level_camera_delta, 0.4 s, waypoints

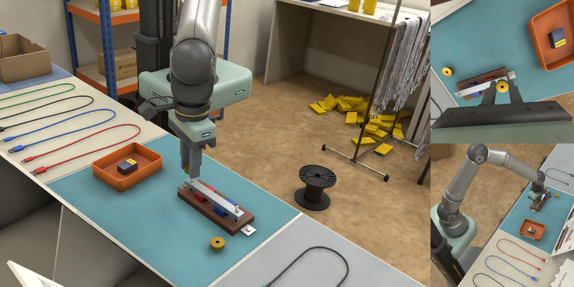R -26 461 658, 0 100 0, -51 0 86, 26. Base. Camera 1337, 3 52 85, 100 -5 0

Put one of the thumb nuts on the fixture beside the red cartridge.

R503503503500487500474 B500500500
